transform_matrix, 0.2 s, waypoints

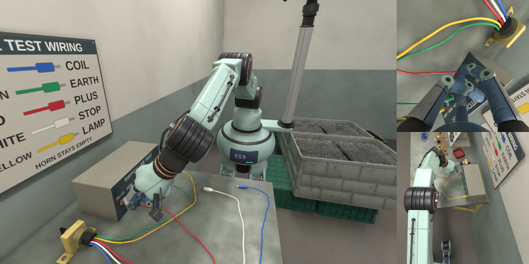R 625 -258 849, 0 -61 -79, -1 -79 61, 12, tips 0 28 101, 7 -2 145, -7 -2 144. Base. Camera 959 5 1204, -89 -24 -38, -26 97 -2
matrix: 1.000 -0.015 -0.003 0.625 -0.013 -0.791 -0.611 -0.258 0.007 0.611 -0.791 0.849; gripper: 0.012; thumb: 0.000 0.028 0.101; index: 0.007 -0.002 0.145; middle: -0.007 -0.002 0.144
base: 0.000 0.000 0.000

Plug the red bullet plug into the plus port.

matrix: 1.000 -0.014 -0.001 0.625 -0.012 -0.790 -0.613 -0.271 0.008 0.613 -0.790 0.850; gripper: 0.010; thumb: 0.000 0.029 0.103; index: -0.002 0.006 0.142; middle: 0.001 0.006 0.142
